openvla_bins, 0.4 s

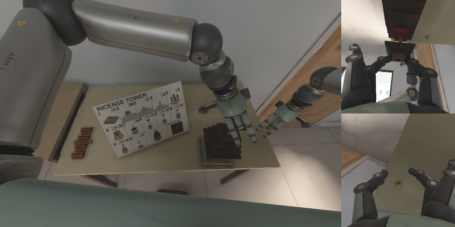R 532 55 726, 0 57 82, -85 44 -30, 46, tips 0 -33 145, 23 102 129, 0 31 147, -23 103 129. L 236 18 487, 55 51 66, 3 -80 60, 22, tips 0 22 144, 23 -87 141, 0 -18 146, -23 -87 141. Base. Camera 741, 0 -57 -82

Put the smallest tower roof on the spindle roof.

128 128 128 128 128 128 94 128 128 128 128 128 128 128 128 128 128 128 128 128 129 130 128 128 128 15 128 128 128 128 128 128 128 128 128 128 128 128 128 128 128
